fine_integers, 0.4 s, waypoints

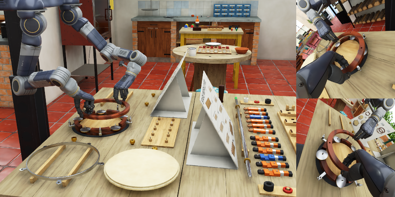R 304 -251 83, 0 0 -100, 53 85 0, 14, tips 15 34 124, 23 62 125, 6 63 126, -10 42 56, -22 42 51. L 429 -53 85, 0 0 -100, 53 85 0, 14, tips 15 -32 124, 23 -62 125, 7 -61 125, -10 -43 56, -22 -42 51. Base. Camera 866 -1592 654, -18 93 -33, 98 19 -1
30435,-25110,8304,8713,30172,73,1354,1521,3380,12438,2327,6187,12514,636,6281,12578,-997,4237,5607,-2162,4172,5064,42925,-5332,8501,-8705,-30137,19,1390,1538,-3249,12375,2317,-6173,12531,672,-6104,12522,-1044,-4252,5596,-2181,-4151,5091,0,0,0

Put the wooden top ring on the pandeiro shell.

29249,-27781,6353,8857,30213,-92,0,1744,5465,11670,2189,5169,12171,562,5048,12082,-1048,4189,5656,-2094,4093,5123,41813,-8057,6504,-8831,-30102,14,18,1657,-5133,11687,2175,-5108,12153,553,-5182,12094,-1021,-4244,5592,-2137,-4148,5086,-4,3,3
